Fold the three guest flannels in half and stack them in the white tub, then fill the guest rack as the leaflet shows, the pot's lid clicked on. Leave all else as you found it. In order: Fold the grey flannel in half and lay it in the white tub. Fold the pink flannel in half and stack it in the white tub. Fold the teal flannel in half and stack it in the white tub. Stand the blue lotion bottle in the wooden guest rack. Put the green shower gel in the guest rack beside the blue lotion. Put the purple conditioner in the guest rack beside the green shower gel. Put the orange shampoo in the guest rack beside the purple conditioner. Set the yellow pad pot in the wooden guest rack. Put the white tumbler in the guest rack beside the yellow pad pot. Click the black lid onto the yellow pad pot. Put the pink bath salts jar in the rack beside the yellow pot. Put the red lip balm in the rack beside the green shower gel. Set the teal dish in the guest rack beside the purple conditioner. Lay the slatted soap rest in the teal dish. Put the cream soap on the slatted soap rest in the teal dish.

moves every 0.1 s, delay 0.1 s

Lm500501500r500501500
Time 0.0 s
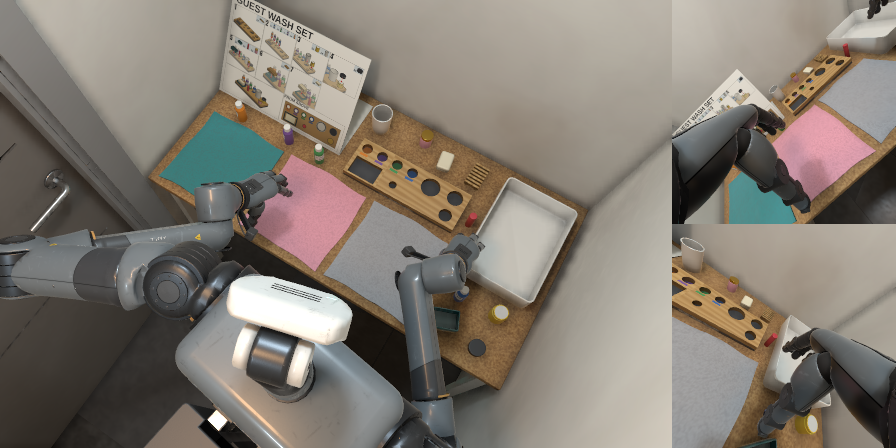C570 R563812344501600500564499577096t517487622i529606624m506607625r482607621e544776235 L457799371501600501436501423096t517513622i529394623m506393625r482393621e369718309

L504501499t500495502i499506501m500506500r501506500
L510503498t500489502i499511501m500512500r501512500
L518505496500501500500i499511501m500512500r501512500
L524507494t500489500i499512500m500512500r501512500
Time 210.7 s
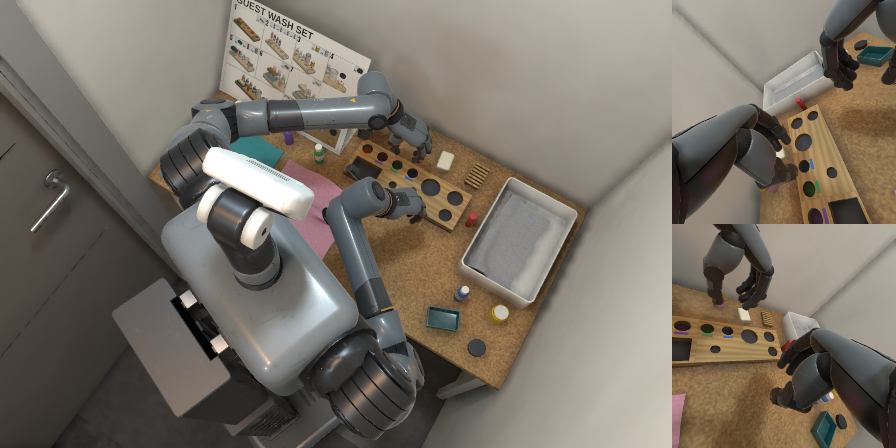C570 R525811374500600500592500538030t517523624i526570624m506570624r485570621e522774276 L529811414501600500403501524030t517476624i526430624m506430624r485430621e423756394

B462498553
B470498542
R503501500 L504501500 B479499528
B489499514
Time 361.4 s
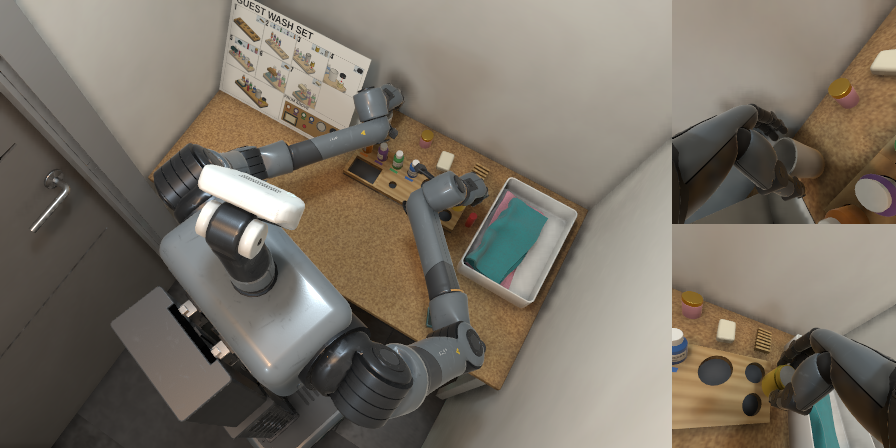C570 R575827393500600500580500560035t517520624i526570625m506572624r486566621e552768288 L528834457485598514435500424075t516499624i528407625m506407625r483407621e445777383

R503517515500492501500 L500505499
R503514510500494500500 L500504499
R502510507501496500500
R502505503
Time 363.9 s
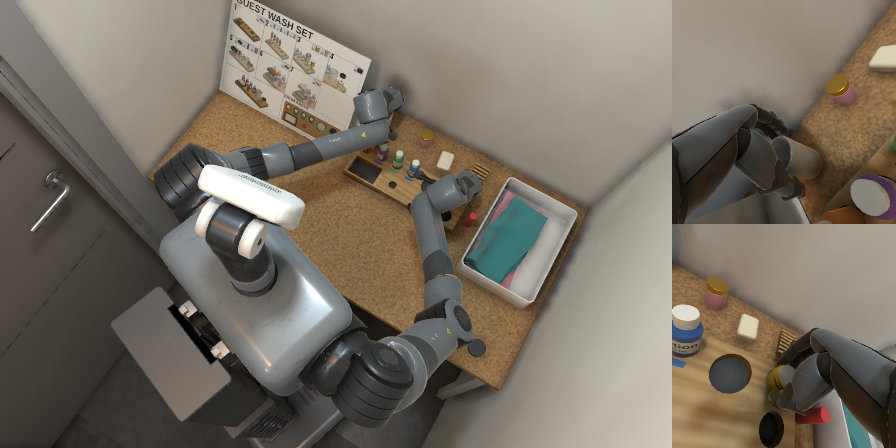C570 R576841399500600500572500569035t517520624i526571625m506572624r486566621e548768295 L528836457485598514435500424075t516499624i528407625m506407625r483407621e445777383

Rm500495498
R500500500t501513498i499492499
hold
Ri500492498
Rm500495499
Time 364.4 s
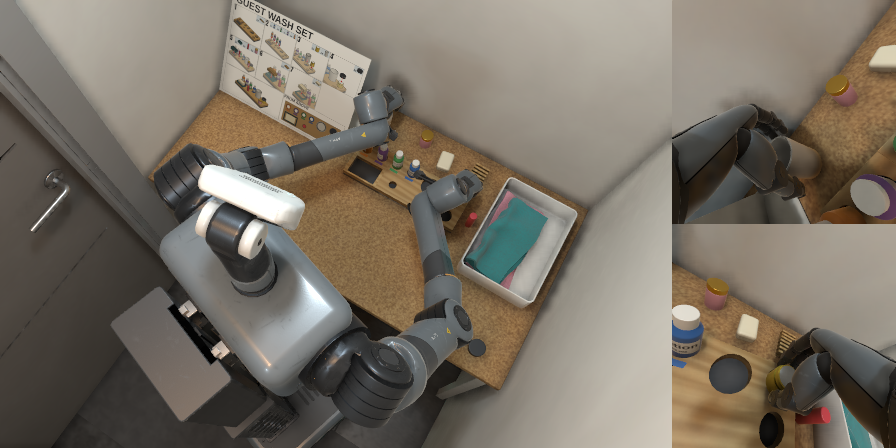C570 R576841399500600500572500569035t516520624i526570625m506572624r486566621e548768295 L528837457485598514435500424075t516499624i528407625m506407625r483407621e445777383

hold
hold
R500500499t501507499i500496499m500497499 Lt500497500i500505500m500505500r500504500
Rt501500500i500500501m500500499
Rt500499500i500501500m500501500r500501500 Lt500497500m500505500r500504500
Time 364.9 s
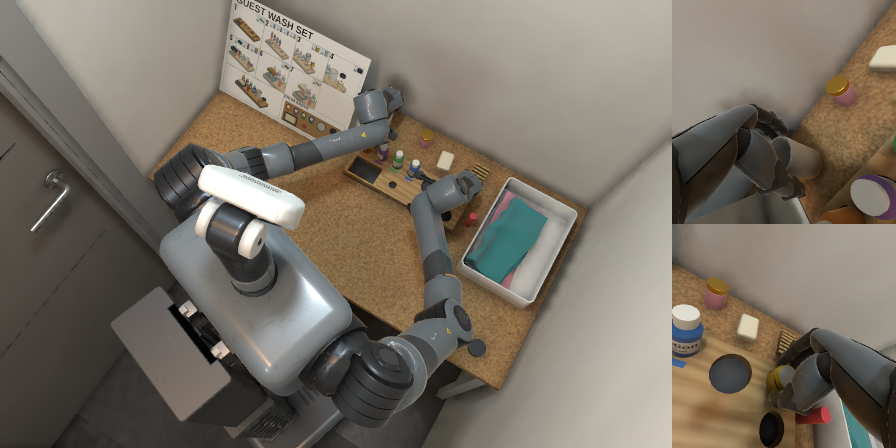C570 R576841399500600500572500569035t516519624i526571625m506572624r486566621e548768295 L528837457485598514435500424072t517498624i528410625m506409625r483409621e445777383

Rt500498500i500501500m500502500r500502500 Lt500497500i500505500m500505500r500504500
Rt500498500i500502499m500502500r500503500 Lt500497500m500505500r500504500
Rt500497500i500502500m500503500r500504500 Lt500497500i500505500m500505500r500504500
Rt500493500i501511500m500508501r499512500 Lt500497500i500505500m500505500r500505500
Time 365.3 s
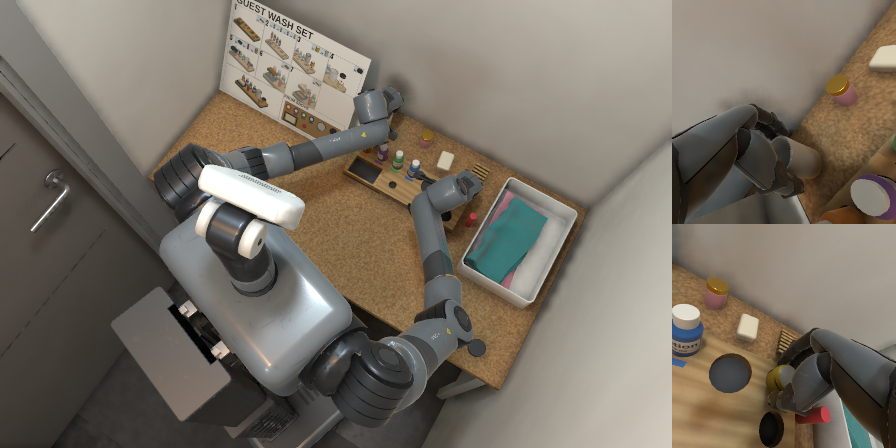C570 R576841399500600500572500569039t517517624i526572625m506574624r486568621e548768295 L528837457485598514435500424064t517495624i527415625m506415625r484413621e445777383

Rt500493500m500508501r499513500 Lt500497500i500505500m500505500r500505500
Rt500495500r499511500 Lt500497500i500505500m500505500r500505500
Rt500498500i500502500 Lt500497500i500505500m500505500r500505500
Lt500496500i500505500m500505500r500505500
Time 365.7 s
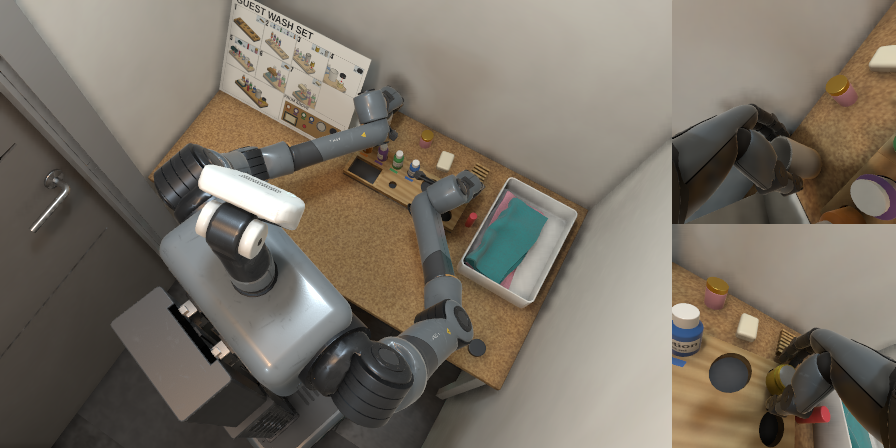C570 R576841399500600500572500569056t516510624i527583625m506583625r484582621e548768295 L528836457485598514435500424054t517491624i526421625m506421625r484420621e445777383

Lt500501500i500505500m500500499r500505500
Lt500497500i500501500m500501500r501506500
Lt501491499i500504499m500503499
Lt501484499i500506499m500505499
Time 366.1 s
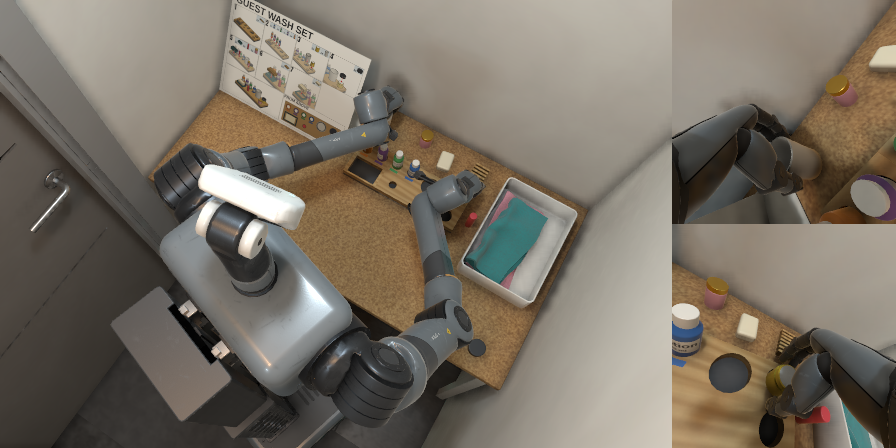C570 R576841399500600500572500569056t516510624i527583625m506583625r484583621e548768295 L528836457485598514435500424052t517492624i526424625m506422625r485426621e445777383

Lt501484499i499508499
Lt501483498i499510498m500508498r500502500
R500500500 Lr500503500
hold
Lm500507499
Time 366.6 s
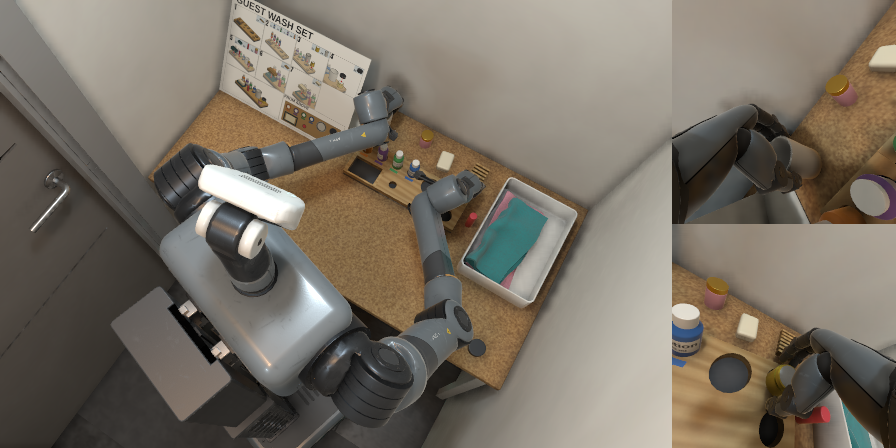C570 R576841399500600500572500569056t516510624i527583625m506583625r484583621e548768295 L528837457485598513435500424049t517489624i526424624m506423625r485430621e445777383

hold
R500496500 L500496500
R500490500 L501491499
R500482499 L502485498
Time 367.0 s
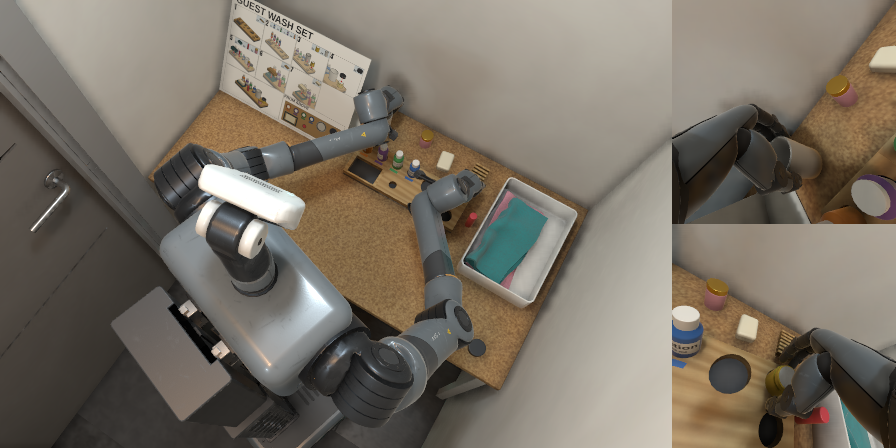C570 R576839399500600500572500569056t516510624i527583625m506583625r484583621e549768295 L528835457485598514435500424049t517489623i526424624m506423625r485431621e445777383

R500475498 L502480498
R499472495500502500500 L503477498
R499472492500504500500 L505477496
R498477487499506500500 L507481495
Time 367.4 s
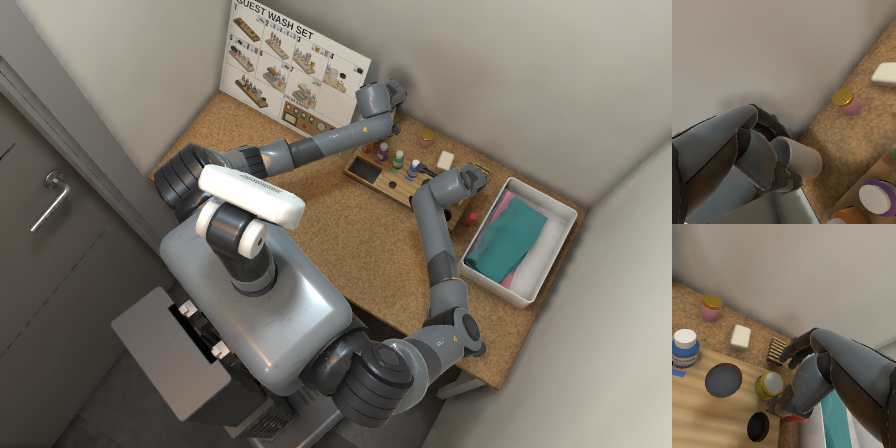C570 R576828397500600500574500567056t516510624i527583625m506583625r484583621e552768290 L530826456485598514434501424049t517489623i526424624m506423625r485431621e445777383

R498484481499509500500 L509487493
R498491476500511500500 L511492492
R496495472500513500500e500507480 L513495491
R496497470499514500500 L513496491
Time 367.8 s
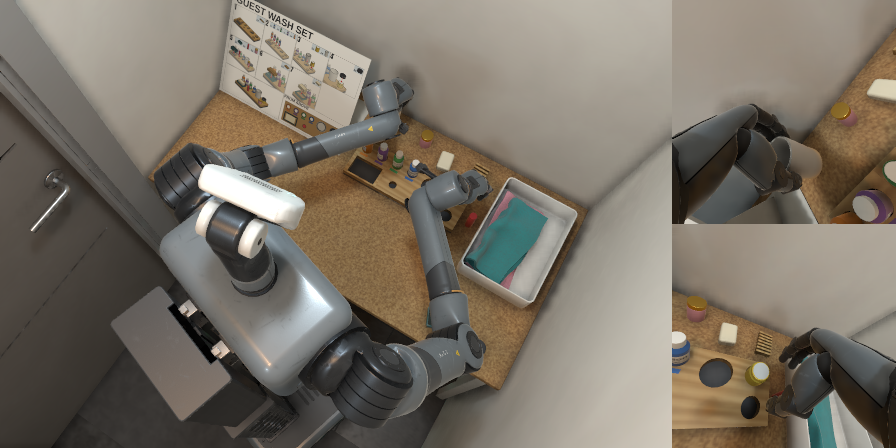C570 R575823389500600501582500557056t516510624i527583625m506583625r484583621e552770284 L534822453485598513435500424049t517489623i526424624m506423625r485431621e447776383

R496498470499514500500 L512498491
R496498471500514500500 L512498491
R495498471500515500500 L512497491
R496498470499515500500 L512497491
